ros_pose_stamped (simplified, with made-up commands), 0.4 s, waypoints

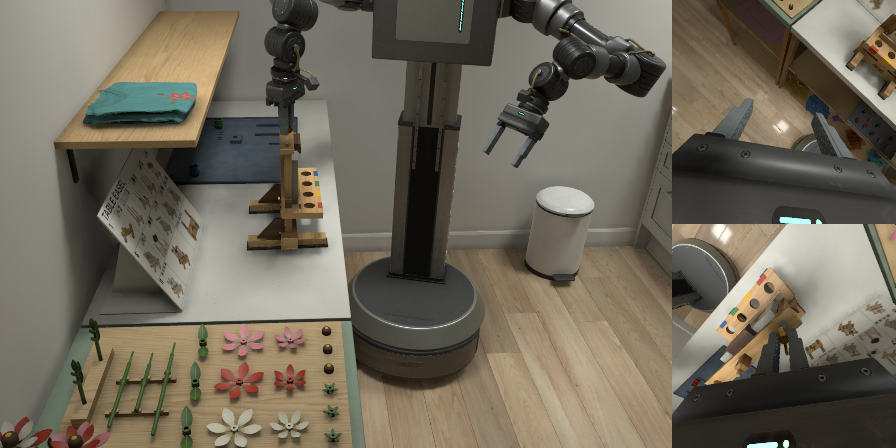R 605 -309 1123, 0 -1 -100, 97 -23 1, 13. L 536 220 1074, 46 -43 -78, -67 -74 1, 82. Base. Camera 2046 124 1734, -84 -18 -51, -21 98 1
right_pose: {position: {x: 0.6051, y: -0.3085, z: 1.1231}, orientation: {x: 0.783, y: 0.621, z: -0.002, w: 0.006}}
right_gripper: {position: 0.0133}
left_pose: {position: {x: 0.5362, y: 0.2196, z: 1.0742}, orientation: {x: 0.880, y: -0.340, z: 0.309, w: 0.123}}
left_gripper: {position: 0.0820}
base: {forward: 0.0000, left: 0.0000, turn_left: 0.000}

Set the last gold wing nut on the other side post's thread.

right_pose: {position: {x: 0.6048, y: -0.3080, z: 1.1172}, orientation: {x: 0.783, y: 0.621, z: 0.002, w: 0.005}}
right_gripper: {position: 0.0060}
left_pose: {position: {x: 0.5362, y: 0.2199, z: 1.0742}, orientation: {x: 0.880, y: -0.340, z: 0.309, w: 0.123}}
